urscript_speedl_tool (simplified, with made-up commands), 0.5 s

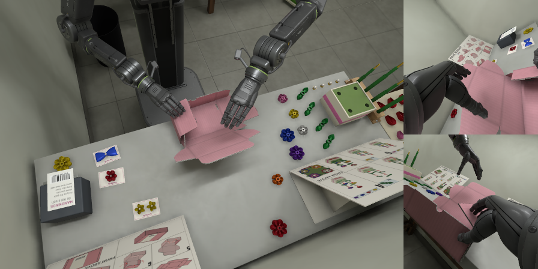R -37 731 395, 60 76 -27, 50 -61 -61, 59, tips 13 7 105, 17 79 105, 3 79 105, -11 74 102, -23 74 92. L 131 604 313, -18 94 -31, 48 35 80, 81, tips 13 10 103, 17 -88 105, 3 -90 106, -11 -90 102, -24 -88 86. Base. Camera 1584, 7 93 37, 100 -7 0

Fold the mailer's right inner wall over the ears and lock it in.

right: speedl(in_tool([-0.001, 0.000, 0.000, 0.00, 0.00, 0.00]), a=5)
right: rq_move(118)
right: set_thumb([0.000, 0.000, 0.000])
right: set_index([0.000, 0.000, 0.000])
right: set_middle([0.000, 0.000, 0.000])
right: set_ring([0.002, -0.003, 0.000])
right: set_little([0.000, 0.000, 0.000])
left: speedl(in_tool([-0.080, -0.162, 0.067, -0.20, -0.15, -0.51]), a=5)
left: rq_move(0)
left: set_thumb([0.000, 0.000, 0.000])
left: set_index([0.000, 0.000, 0.000])
left: set_middle([0.000, 0.000, 0.000])
left: set_ring([0.000, 0.000, 0.000])
left: set_little([0.000, 0.000, 0.000])
set_base([0.000, 0.000, 0.000])
